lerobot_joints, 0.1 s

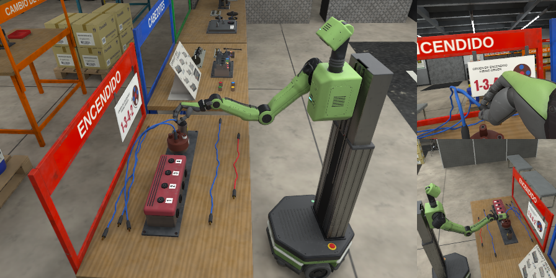R joints 42 -4 75 -42 41, 790 -96 233, 63 45 -63, 76 -51 40, 9, tips 15 32 125, 21 56 126, 4 57 125, -12 54 121. Torso joints 692. Base. Camera 679 1340 1149, -3 -81 -59, -100 6 -3
{"j1.pos": 41.9, "j2.pos": -3.7, "j3.pos": 74.9, "j4.pos": -41.9, "j5.pos": 41.2, "grip.pos": 10, "thumb_x.pos": 15.4, "thumb_y.pos": 32.4, "thumb_z.pos": 124.7, "index_x.pos": 20.7, "index_y.pos": 56.4, "index_z.pos": 126.3, "middle_x.pos": 3.7, "middle_y.pos": 57.2, "middle_z.pos": 125.4, "ring_x.pos": -12.1, "ring_y.pos": 53.7, "ring_z.pos": 121.4, "t1.pos": 691.8, "forward.pos": 0.0, "left.pos": 0.0, "turn_left.pos": 0.0}

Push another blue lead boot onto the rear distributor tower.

{"j1.pos": 40.6, "j2.pos": -3.7, "j3.pos": 75.0, "j4.pos": -38.5, "j5.pos": 44.9, "grip.pos": 0, "thumb_x.pos": 14.0, "thumb_y.pos": 65.4, "thumb_z.pos": 109.7, "index_x.pos": 19.3, "index_y.pos": 34.0, "index_z.pos": 116.2, "middle_x.pos": 4.2, "middle_y.pos": 51.2, "middle_z.pos": 122.9, "ring_x.pos": -11.5, "ring_y.pos": 48.1, "ring_z.pos": 119.0, "t1.pos": 691.8, "forward.pos": 0.2, "left.pos": 0.0, "turn_left.pos": 0.0}
